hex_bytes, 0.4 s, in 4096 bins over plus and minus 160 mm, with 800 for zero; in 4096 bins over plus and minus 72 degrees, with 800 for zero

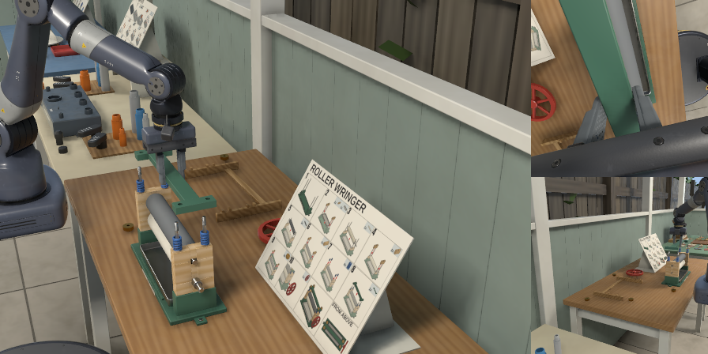R -217 641 1449, 0 100 0, -91 0 -40, 34. Base. Camera 898, 0 41 91, 100 1 0

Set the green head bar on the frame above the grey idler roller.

8748707FC800800800FFF800800800
